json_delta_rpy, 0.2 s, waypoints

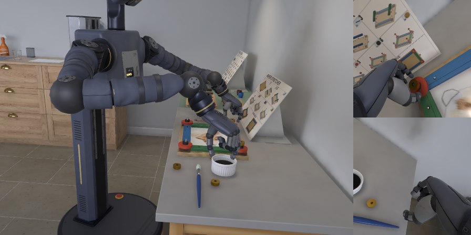R 597 -299 154, 0 0 -100, 99 13 0, 28, tips 15 17 124, 15 76 126, 7 43 74, -10 40 66, -21 39 60. L 513 307 67, 0 0 -100, -95 -32 0, 26, tips 15 -18 125, 15 -75 126, 7 -44 74, -10 -40 66, -21 -39 60. Base. Camera 741 -1054 501, -34 89 -31, 93 37 4

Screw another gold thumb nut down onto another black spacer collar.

{"right": {"position": {"x": -0.4, "y": 0.4, "z": 0.4}, "thumb": {"thumb_x": -0.1, "thumb_y": 0.1, "thumb_z": 0.0}, "index": {"index_x": -0.4, "index_y": 0.3, "index_z": -0.8}, "middle": {"middle_x": 0.0, "middle_y": 0.0, "middle_z": 0.1}, "ring": {"ring_x": -0.1, "ring_y": 0.0, "ring_z": -0.7}, "little": {"little_x": 0.2, "little_y": 0.0, "little_z": 0.1}}, "left": {"position": {"x": -0.5, "y": 0.6, "z": 0.0}, "thumb": {"thumb_x": 0.0, "thumb_y": 0.1, "thumb_z": 0.0}, "index": {"index_x": 0.0, "index_y": 0.1, "index_z": 0.0}, "middle": {"middle_x": 0.0, "middle_y": -0.1, "middle_z": -0.3}, "ring": {"ring_x": -0.1, "ring_y": 0.3, "ring_z": -0.6}, "little": {"little_x": 0.3, "little_y": 0.0, "little_z": 0.2}}}
